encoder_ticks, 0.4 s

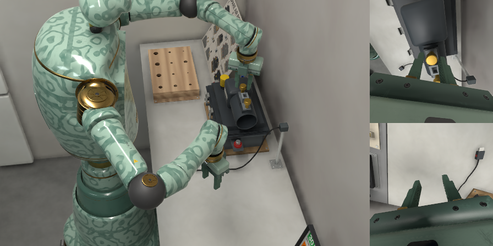R joints 84 69 -91 122 110 -99 51, 387 -309 181, 1 -1 -100, -55 84 -1, 46. L joints 96 10 -86 70 128 -115 -14, 536 32 275, -1 0 -100, 92 -39 -1, 32. Torso joints 362. Base. Camera 245 -1229 1397, 4 70 -72, 100 -7 -1
3006,2828,1014,3437,3297,920,2633,46,3142,2162,1069,2848,3499,737,1883,32,362,0,0,2048

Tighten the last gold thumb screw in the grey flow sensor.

3005,2828,1014,3437,3296,921,2632,46,3207,2160,961,2847,3542,837,2401,32,362,0,0,2048
